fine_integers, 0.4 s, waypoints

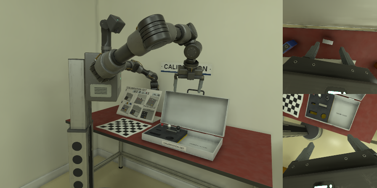R 499 -275 401, 3 34 -94, 100 -9 0, 110. L 443 682 89, 8 7 -99, 70 -71 0, 66. Base. Camera 231 -1227 553, 4 98 -19, 100 -3 3
49937,-27485,40115,-21291,-19439,-3699,11000,44298,68222,8927,-28702,-11710,-1511,6567,0,0,0

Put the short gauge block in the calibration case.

49918,-27471,40131,-21290,-19440,-3702,11000,43887,68765,7713,-28746,-11605,-1510,6567,-1,0,1
